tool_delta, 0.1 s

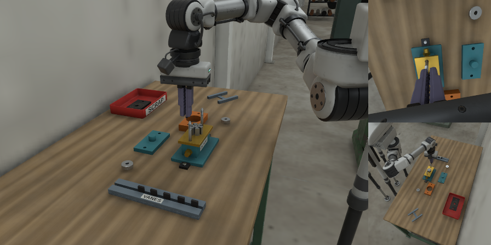R -1 291 672, -1 100 0, -96 -1 28, 4. Base. Camera 1316, -1 43 90, 100 2 0

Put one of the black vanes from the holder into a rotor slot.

R481491520501499513496 B500500500
